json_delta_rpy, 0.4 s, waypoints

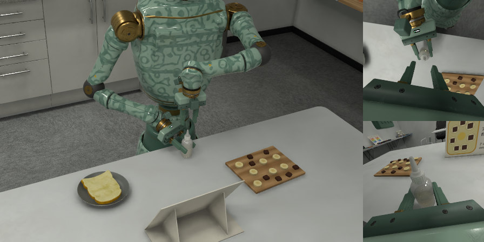R 414 -78 49, 82 48 -30, 51 -86 1, 43. L 408 -84 176, -1 -1 -100, -4 100 -1, 40. Base. Camera 1805 -694 1176, -77 32 -55, 35 94 6

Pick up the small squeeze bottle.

{"right": {"position": {"x": 0.3, "y": -0.1, "z": -5.4}, "rotation": {"roll": 0.0, "pitch": 0.0, "yaw": -0.1}, "grip": 0.31}, "left": {"position": {"x": -0.5, "y": 0.1, "z": -34.4}, "rotation": {"roll": 0.0, "pitch": -0.1, "yaw": 0.0}}, "base": {"forward": 0.2, "left": 0.0, "turn_left": 0.0}}
